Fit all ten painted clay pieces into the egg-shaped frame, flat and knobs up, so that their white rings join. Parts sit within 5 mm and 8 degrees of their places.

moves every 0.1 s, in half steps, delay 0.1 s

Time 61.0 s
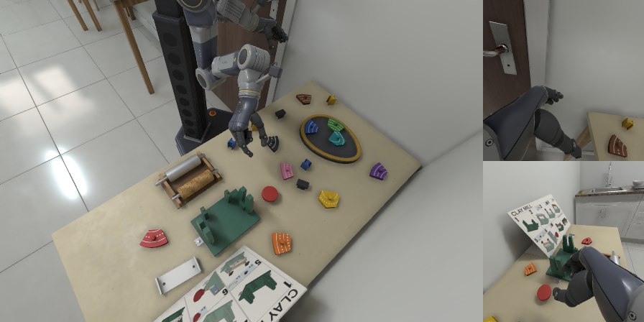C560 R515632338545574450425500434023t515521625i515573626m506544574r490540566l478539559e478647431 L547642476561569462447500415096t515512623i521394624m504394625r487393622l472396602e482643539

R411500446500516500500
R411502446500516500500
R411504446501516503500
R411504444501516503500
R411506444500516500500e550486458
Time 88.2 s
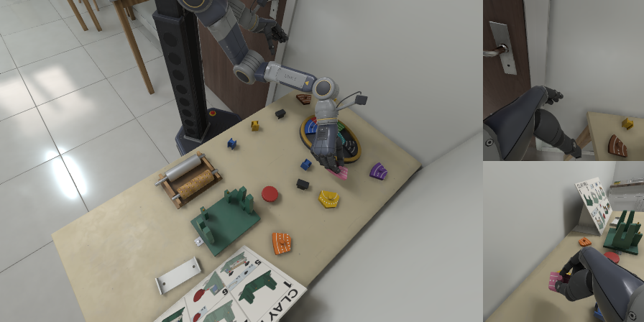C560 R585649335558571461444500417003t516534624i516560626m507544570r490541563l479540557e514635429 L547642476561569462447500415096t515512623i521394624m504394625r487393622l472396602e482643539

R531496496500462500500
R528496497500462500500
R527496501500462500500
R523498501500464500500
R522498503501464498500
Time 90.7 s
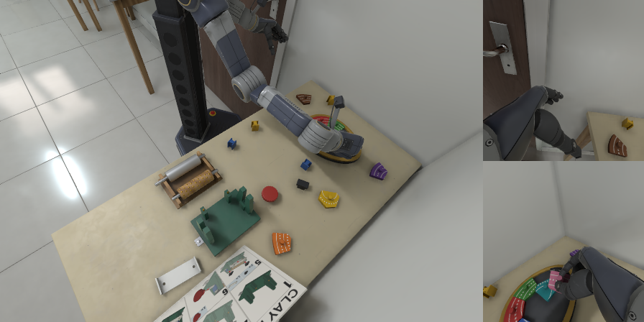C560 R594649365524571566594500466003t516534625i516560625m507544570r490541563l479540557e513629400 L547642476561569462447500415096t515512623i521394624m504394625r487393622l472396602e482643539

R472500552500464500500
R469502555500462500500
R466500556500464500500
R469502553500468500500
R474502544500472500500
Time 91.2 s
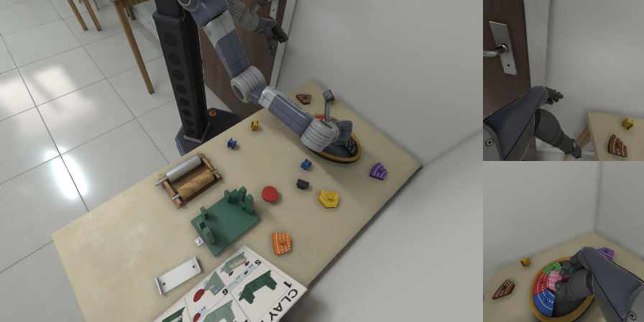C560 R584650379500571570600500500003t516534625i516560625m507544570r490541563l479540557e512629400 L547642476561569462447500415096t515512623i521394624m504394625r487393622l472396602e482643539

R481504531502480501500
R487506521502488501500
R492504512
hold
hold
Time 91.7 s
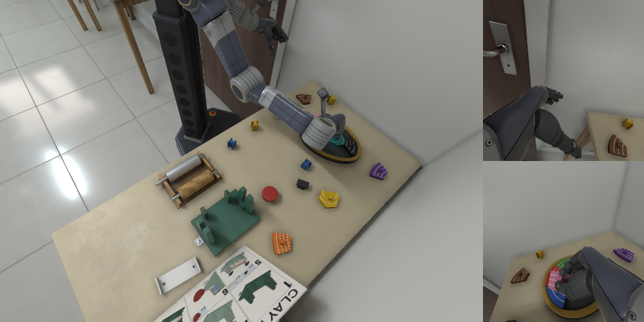C560 R580651385491570570599500513003t516534625i516560625m507544570r490541563l479540557e511630401 L547642476561569462447500415096t515512623i521394624m504394625r487393622l472396602e482643539

hold
B503494507
B508482521
B514469537
B519458549
B523451556
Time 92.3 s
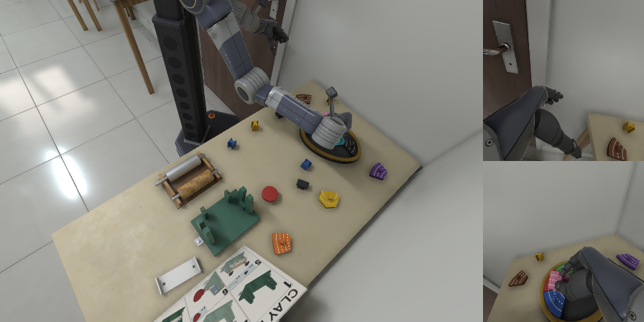C560 R587651386486571569598500519003t516534625i516560625m507544570r490541563l479540557e518630396 L548642475563569465452499412096t515512623i521394624m504394625r487393622l472396602e480643532

B523450558
B522454554
B518462545
B512474532
B506487516
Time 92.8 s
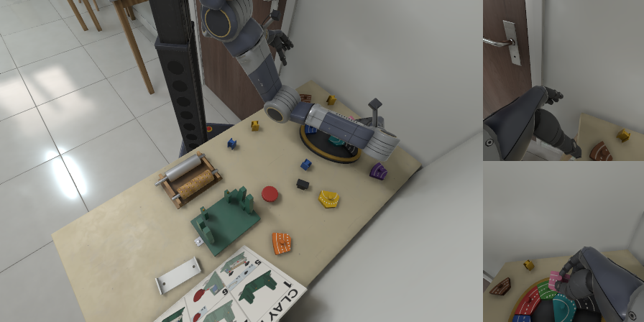C560 R611652382472570566592500539003t516534625i516560625m507544570r490541563l479540557e540630380 L555642461569569480472500404096t515512623i521394624m504394625r487393622l472396602e475643505

hold
hold
hold
hold
hold
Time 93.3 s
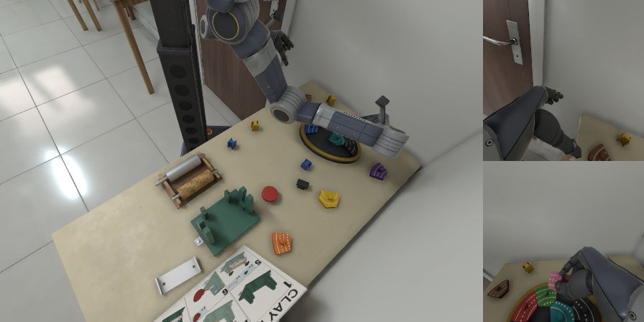C560 R614651384470571564591500541003t516534625i516560625m507544570r490541563l479540557e543630379 L555642462570569481474499403096t515512623i521394624m504394625r487393622l472396602e475643502

hold
hold
hold
hold
R497508501
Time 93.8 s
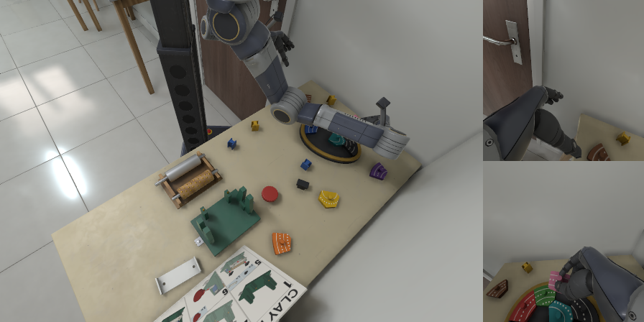C560 R614651384471570565591500541003t516534625i516560625m507544570r490541563l479540557e543630379 L556642461570569481474500403096t515512623i521394624m504394625r487393622l472396602e475643502

R497522501
R498538499
R498548499500498500500
R496546501
R497536501
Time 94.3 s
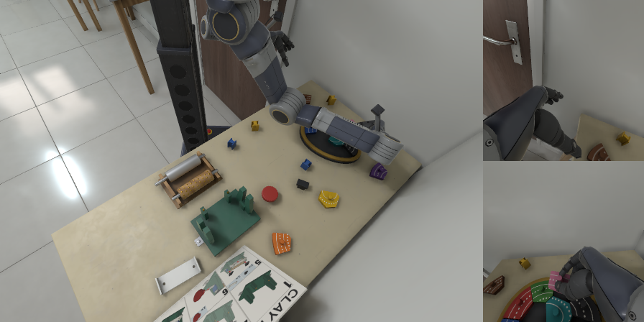C560 R614659383470570565591500542003t516534625i516560625m507544570r490541563l479540557e543631378 L556642461570569481474500403096t515512623i521394624m504394625r487393622l472396602e475643502

R497526501
R497514501
R497506501
hold
hold
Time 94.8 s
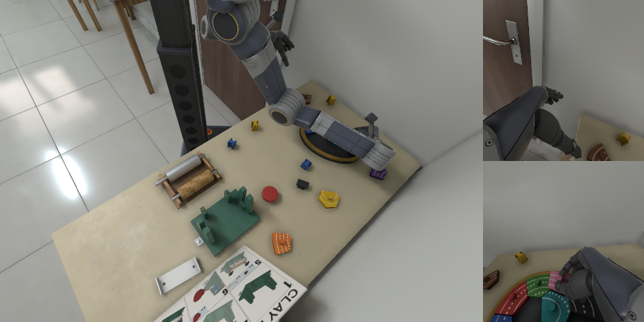C560 R614666383470570564591500542003t516534625i516560625m507544570r490541563l479540557e542631378 L556642461570569481474500403096t515512623i521394624m504394625r487393622l472396602e475643502

hold
R500496500
hold
R498498499
R497502501
R497506501
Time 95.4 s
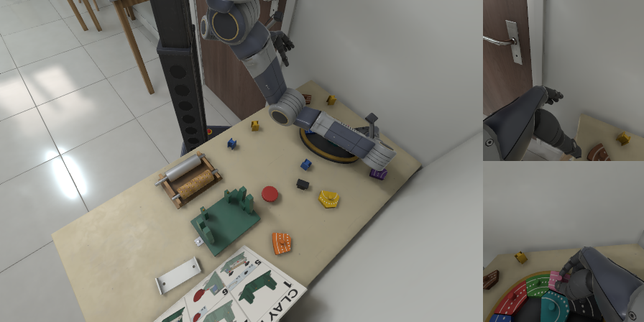C560 R614666383470570564591500542003t516534625i516560625m507544570r490541563l479540557e542631378 L556642461570569481474500403096t515512623i521394624m504394625r487393622l472396602e475643502

R497510501
R497512501
R499510502
R499508502500498500500
R497506501
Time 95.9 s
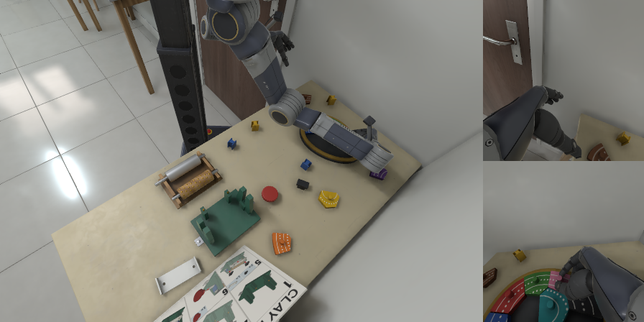C560 R614669383469570564591500542003t516534625i516560625m507544570r490541563l479540557e542631378 L556642461570569481474500403096t515512623i521394624m504394625r487393622l472396602e475643502

hold
hold
R499498502
hold
Ri500498500
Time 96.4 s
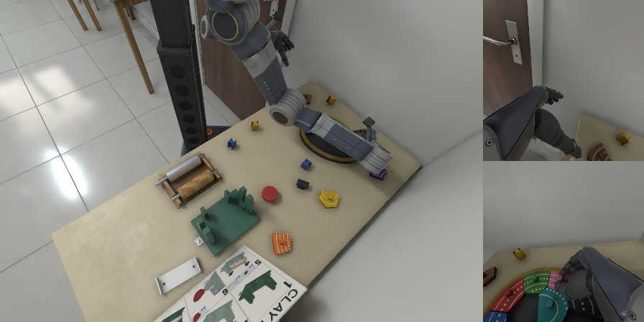C560 R614670383469570564590501543003t516534625i516560625m507544570r490541563l479540557e542631377 L556642461570569481474500403096t515512623i521394624m504394625r487393622l472396602e475643502

R497496501t500501500i500499500
Rt500499500i500501500
R497494501t500497500i500502500
R499490502t500496500i500504500
R499482504t500495500i500505500
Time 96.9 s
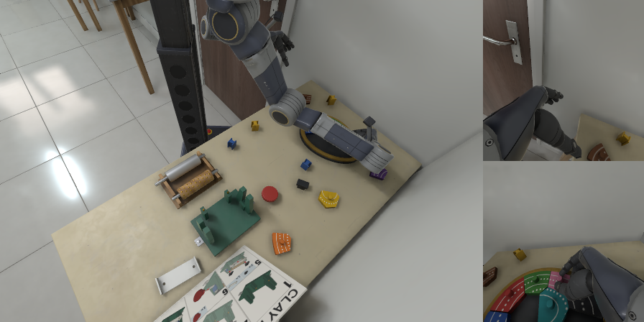C560 R614669383469570564590501543006t516532625i516561626m507544570r490541563l479540557e542631377 L556642461570569481474500403096t515512623i521394624m504394625r487393622l472396602e475643502

R492472510498498499500t499489500i499511500m500500502r500500501l500500501
R479460531496496499500i499509500r500500502
R467456554495492496500m500500503l500499502
R456466572493490496500r500500502l500500501
R450482584491488495500l500500501
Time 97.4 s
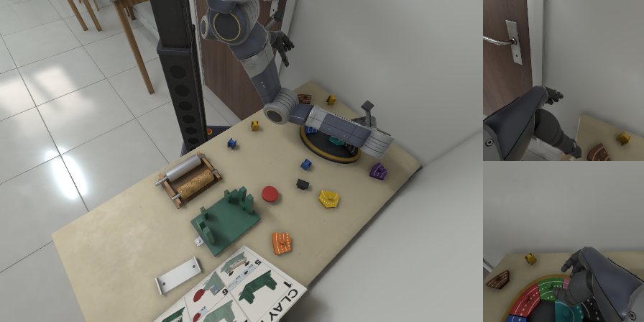C560 R609660391468573560588500547022t515521625i515572626m507544573r490540565l478539558e538634382 L556642461570569481474500403096t515512623i521394624m504394625r487393622l472396602e475643502

R446492589491488495500m499500501l501500501
R445498587493488496500
R447500587493488496500
R447502587491488495500
R447508586491488495500
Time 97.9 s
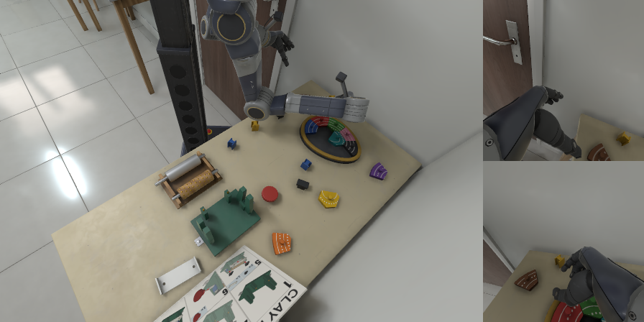C560 R594659415466580550583500556023t515520625i515573626m506544574r490541566l479539559e523643392 L556642461570569481474500403096t515512623i521394624m504394625r487393622l472396602e475643502

R452514579494490494500
R460522562495492496500
R470530545497494497500
R485528525499496497500
R494520511
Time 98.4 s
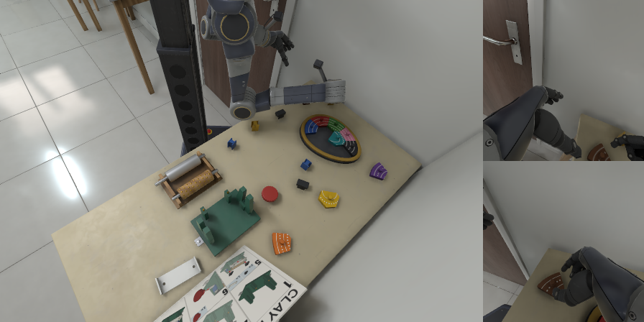C560 R582665432466584542578500563023t515520625i515573626m506544574r490541566l479539559e509646395 L556642461570569481474500403096t515512623i521394624m504394625r487393622l472396602e475643502

R497510503
hold
R498500499
hold
R498500499t500506500i500495500
R494510506t500507500i500494500
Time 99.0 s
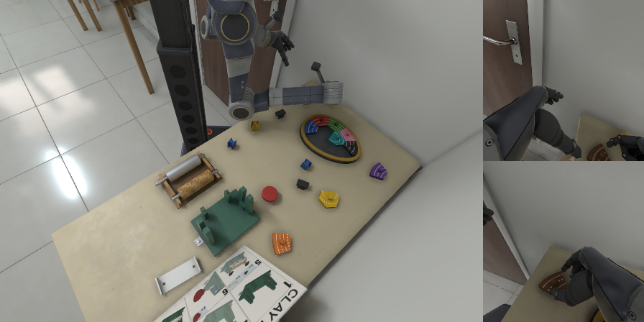C560 R582667432466584542578500563023t515521625i515573626m506544574r490541566l479539559e507646395 L556642461570569481474500403096t515512623i521394624m504394625r487393622l472396602e475643502

R488520515t500507500i500494500
R488522515t500506500i500494500
R492518510t500506500i500494500
R496510505t500506500i500494500
Rt499506499i500493499
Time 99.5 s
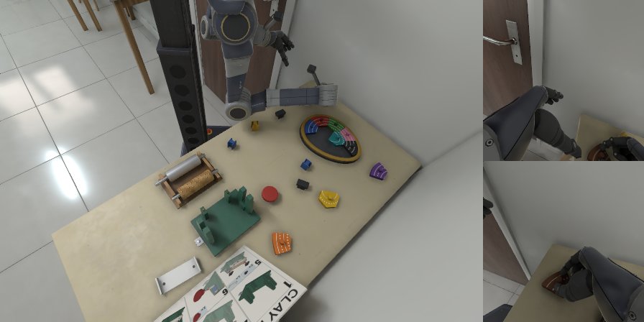C560 R580672435466584542578500563008t515531625i516563626m506544574r490541566l479539559e504647394 L556642461570569481474500403096t515512623i521394624m504394625r487393622l472396602e475643502

R498500499t499506499i500493499
Ri500494500
R497500501t500504499i501497499m500500499
Rm500500498r500500498l500500498
Rm500500497
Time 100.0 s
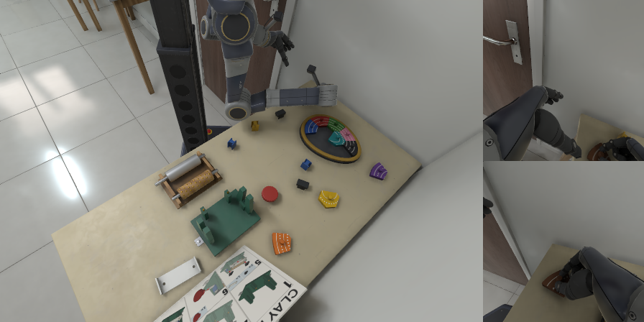C560 R580672435466584542578500563003t516534625i516559626m506544574r490541566l479539559e504647394 L556642461570569481474500403096t515512623i521394624m504394625r487393622l472396602e475643502

Ri500497499r500500497l500500498
hold
hold
R499484497500502500500
R499470496500506500500
R501458485500518500500
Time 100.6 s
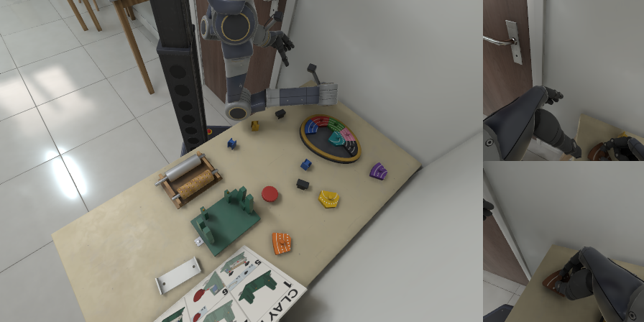C560 R580670435466584543578500562003t516534625i516560626m506544571r490540563l479539557e504647394 L556642461570569481474500403096t515512623i521394624m504394625r487393622l472396602e475643502

R501454477500528500500
R505464474500534500500
R505474472500536500500
R503482472500536500500
R503486472500536500500
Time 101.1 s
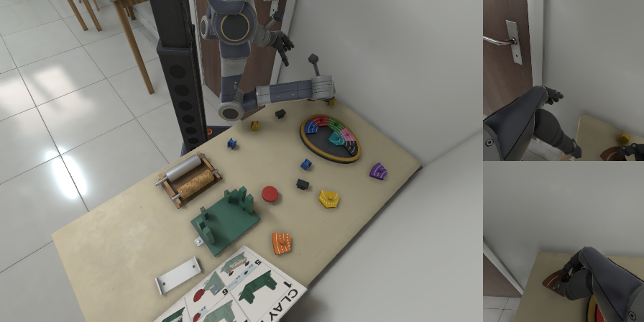C560 R582661428480584551593500537003t516534625i516560626m506544571r490540563l479539557e499647394 L556642461570569481474500403096t515512623i521394624m504394625r487393622l472396602e475643502

R503488472500536500500
R503490473500536500500
R505494474500536500500
R505494474500536500500
R503494473498536499500
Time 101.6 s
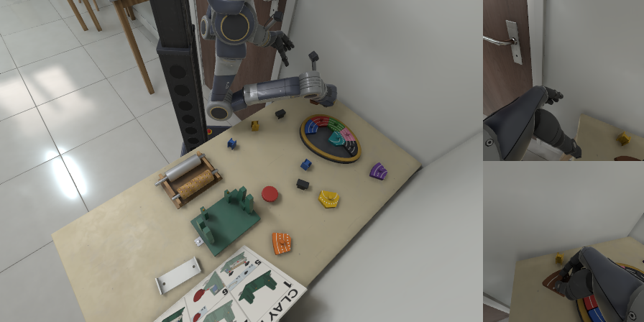C560 R585658421498584555600500502003t516534625i516560626m506544571r490540563l479539557e489646393 L556642461570569481474500403096t515512623i521394624m504394625r487393622l472396602e475643502

R503496473498536499500
R505498474500536500500
R505498474501536498500
R504498476501536498500
R502498475500536500500
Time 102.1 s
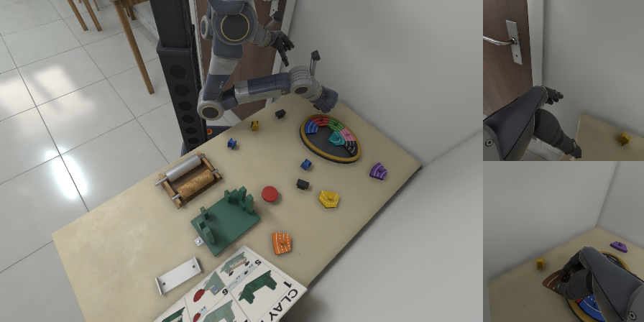C560 R587658413518584552595500467003t516534625i516560626m506544571r490540563l479539557e481645392 L556642461570569481474500403096t515512623i521394624m504394625r487393622l472396602e475643502

R505498474500538500500
R505498474500538500500
R505498474500536500500
R504500476500536500500
R506500477499536502500
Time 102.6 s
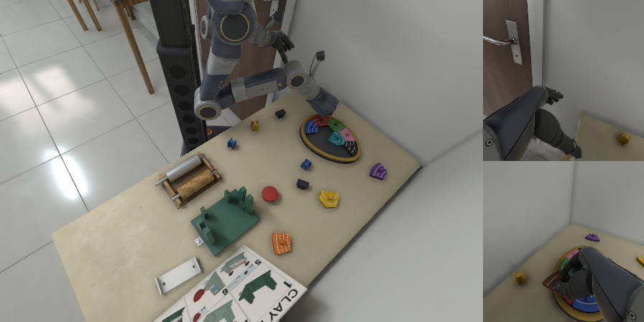C560 R590657405535583543577500437003t516534625i516560626m506544571r490540563l479539557e478644392 L556642461570569481474500403096t515512623i521394624m504394625r487393622l472396602e475643502

R506500477499536502500
R506498477498538499500
R504498476498538499500
R507500475500536500500
R507500475500536500500
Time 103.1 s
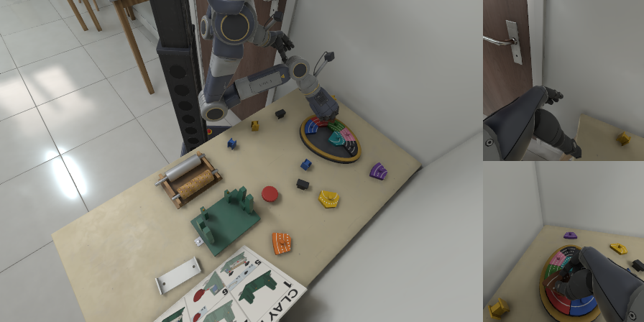C560 R592657398547584527550500413003t516534625i516560626m506544571r490540563l479539557e482645391 L556642461570569481474500403096t515512623i521394624m504394625r487393622l472396602e475643502

R506498477500536500500
R506500477500536500500
R506500477500536500500
R506500477500536500500
R508500477500536500500
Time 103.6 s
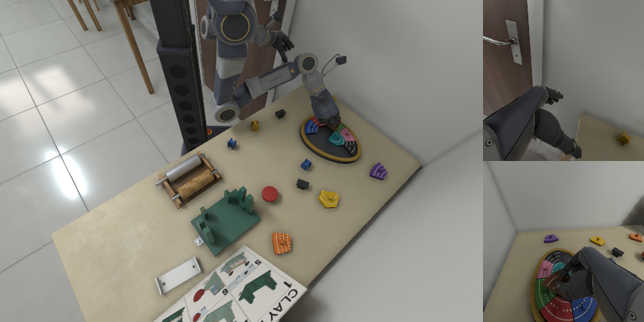C560 R595657390554584509517500401003t516534625i516560626m506544571r490540563l479539557e492647392 L556642461570569481474500403096t515512623i521394624m504394625r487393622l472396602e475643502

R508500477499536502500
R506500477499536502500
R506500477500536500500
R508502477500536500500
R508502475500536500500
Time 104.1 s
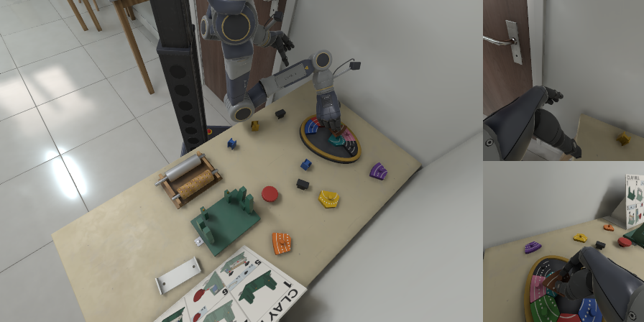C560 R597658383554584490482500402003t516534625i516560626m506544571r490540563l479539557e505647393 L556642461570569481474500403096t515512623i521394624m504394625r487393622l472396602e475643502

R508500475500536500500
R508502477500536500500
R508504477500536500500
R508504475500536500500
R508504475500536500500
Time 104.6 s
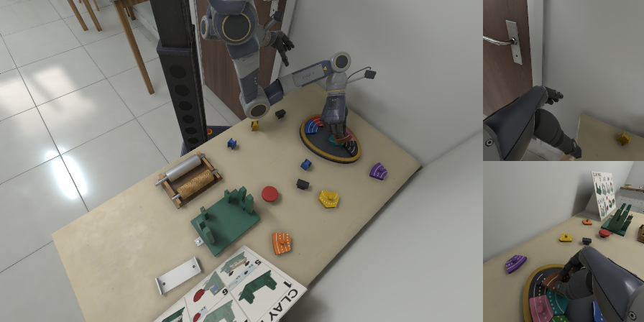C560 R600659375547584472449500414003t516534625i516560626m506544571r490540563l479539557e518644395 L556642461570569481474500403096t515512623i521394624m504394625r487393622l472396602e475643502

R508506475500536500500
R508508477500534500500
R508510477500532500500e542482514
R506514481500526500500e533484520
R505516487500520500500e523486519
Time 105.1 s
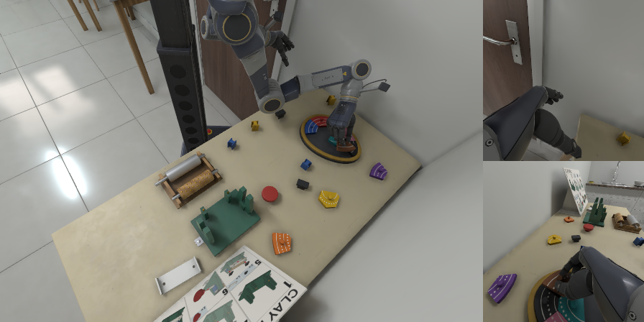C560 R603662368535584458424500435003t516534625i516560626m506544571r490540563l479539557e531640398 L556642461570569481474500403096t515512623i521394624m504394625r487393622l472396602e475643502

R501516492500514500500e514490515
R499514496e507496511
hold
hold
hold
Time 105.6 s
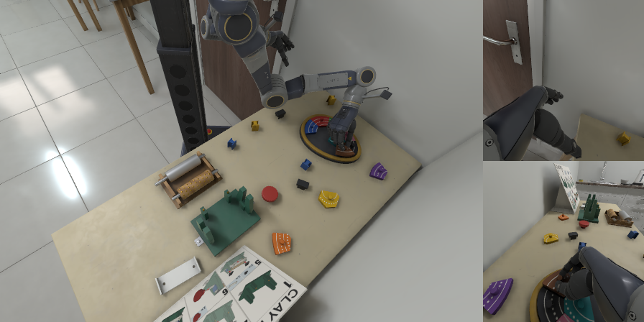C560 R603665366531584455419500442003t516534625i516560626m506544571r490540563l479539557e534638401 L556642461570569481474500403096t515512623i521394624m504394625r487393622l472396602e475643502

hold
hold
R498500499
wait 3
R497498501500502500500
R499498502e503496510
Re502496513
R499502502
R497506501
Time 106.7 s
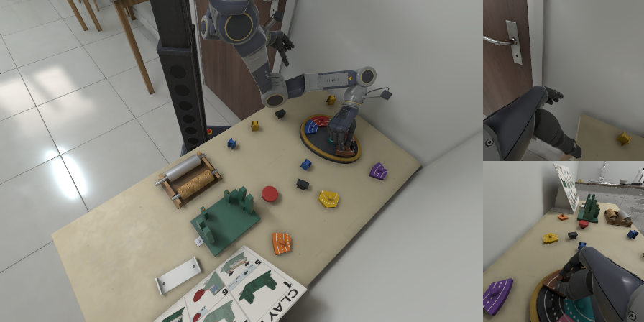C560 R603666366531584455418499442003t516534625i516560626m506544571r490540563l479539557e534637403 L556642461570569481474500403096t515512623i521394624m504394625r487393622l472396602e475643502

R497510501
R497512501
R498512499
R500510500
R500506500501498498500
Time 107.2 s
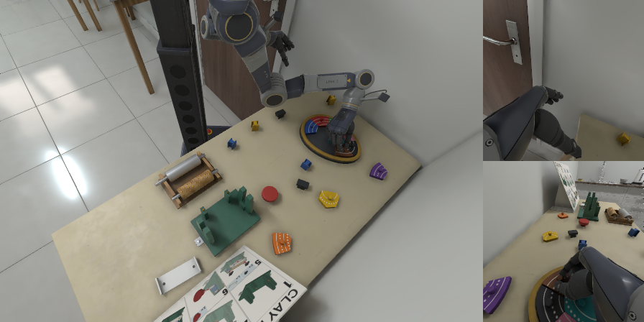C560 R603669366531584455418499442003t516534625i516560626m506544571r490540563l479539557e534637403 L556642461570569481474500403096t515512623i521394624m504394625r487393622l472396602e475643502

hold
hold
Rt500501499m500500499
R498498499t500501500i500499500m500500499
R498494499t500499500i500501500m500500501
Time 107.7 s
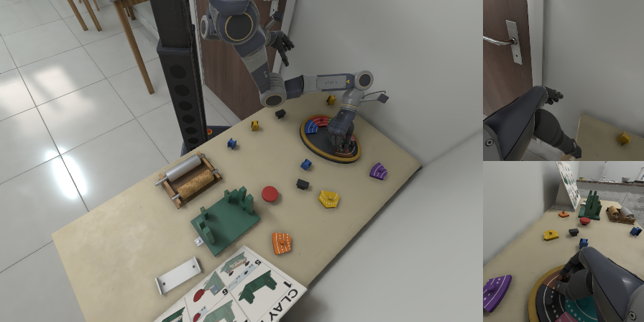C560 R603669366532584456419500442003t516534624i516560626m506544571r490540563l479539557e533638403 L556642461570569481474500403096t515512623i521394624m504394625r487393622l472396602e475643502

R498490499t500498500i500503500m500500501
R496480499t500497500i499504500
R490470492500502500500t500496500i499505500
R471462469498506499500t500489500i499511500m500500501r500500502l500500501e487506506
R451458445494510498500l500500502e475512511
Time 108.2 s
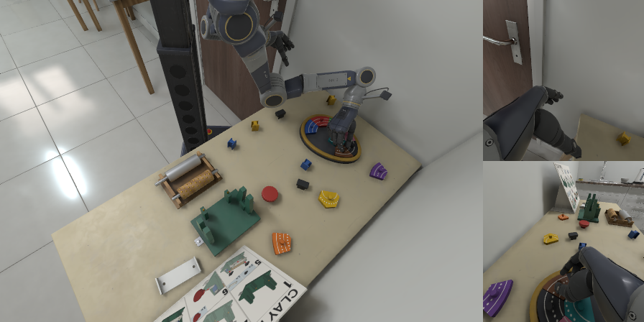C560 R602664365532584455418500443009t515530625i515564626m506544572r490540563l479539557e533638403 L556642461570569481474500403096t515512623i521394624m504394625r487393622l472396602e475643502

R437468432493512496500m500500502e465516503
R429480423493514496500r500500502
R428490420492514497500m500499501
R428496420491514497500m500499501
R428498420491516497500
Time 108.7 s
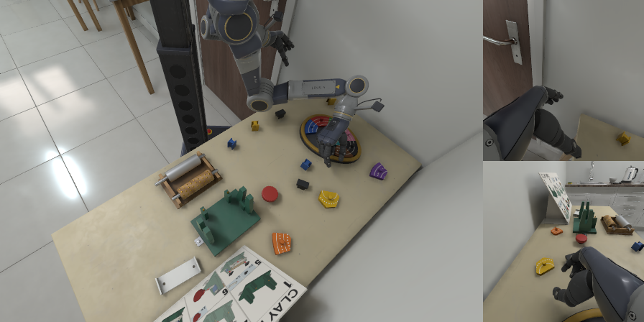C560 R584658343529580447412500453022t515521625i515573626m506544574r490540566l479539559e524642401 L556642461570569481474500403096t515512623i521394624m504394625r487393622l472396602e475643502

R430498421492516497500l500500501
R429500423492514497500
R427502422491514497500
R428502420491516497500
R430502421492514497500
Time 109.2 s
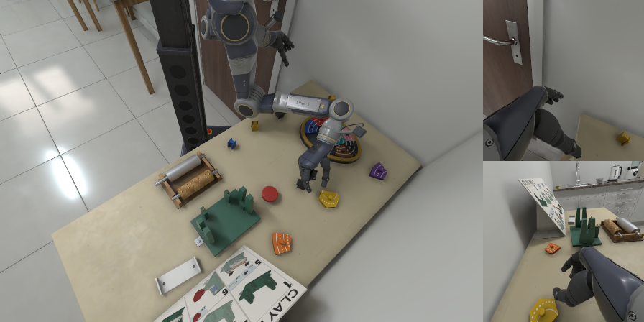C560 R565658320523575437406500466022t515521625i515573626m506543574r490540566l479539560e515645397 L556642461570569481474500403096t515512623i521394624m504394625r487393622l472396602e475643502

R429504423492514497500
R429506423492514497500
R429512423492514499500
R432518426492514499500
R444528441492512497500
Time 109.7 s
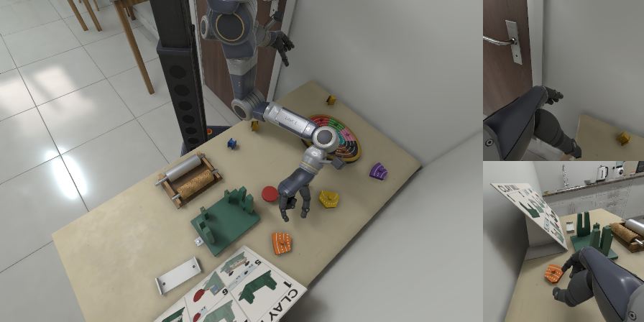C560 R545660297515570430402500479022t515521625i515573626m506543574r490540566l479539560e513645394 L556642461570569481474500403096t515512623i521394624m504394625r487393622l472396602e475643502

R460532457494508498500
R477530475496504499500
R490522492498502499500
R496512501
hold
